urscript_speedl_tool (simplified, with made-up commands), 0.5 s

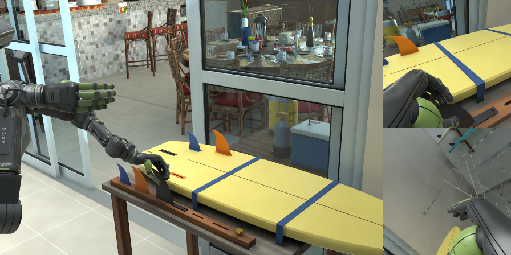R -257 276 1125, 77 13 62, 64 -10 -76, 96, tips 15 -12 123, 21 106 124, 4 106 125, -13 107 122, -28 104 102. L -153 764 1571, 44 85 -30, -76 18 -62, 25, tips 15 -27 124, 21 -67 125, 4 -67 126, -13 -67 121, -28 -69 110. Base. Camera 1630, -2 33 94, 100 5 0

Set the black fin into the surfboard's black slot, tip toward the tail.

right: speedl(in_tool([0.000, 0.000, 0.000, 0.00, 0.00, 0.00]), a=5)
right: rq_move(0)
right: set_thumb([0.000, 0.000, 0.000])
right: set_index([0.000, 0.000, 0.000])
right: set_middle([0.000, 0.000, 0.000])
right: set_ring([0.000, 0.000, 0.000])
right: set_little([0.000, 0.000, 0.000])
left: speedl(in_tool([-0.008, 0.000, 0.007, 0.00, 0.00, 0.00]), a=5)
left: rq_move(203)
left: set_thumb([0.000, -0.011, 0.001])
left: set_index([-0.001, 0.010, 0.001])
left: set_middle([0.000, 0.012, 0.000])
left: set_ring([0.001, 0.011, -0.001])
left: set_little([0.002, 0.012, 0.000])
set_base([0.000, 0.000, 0.000])
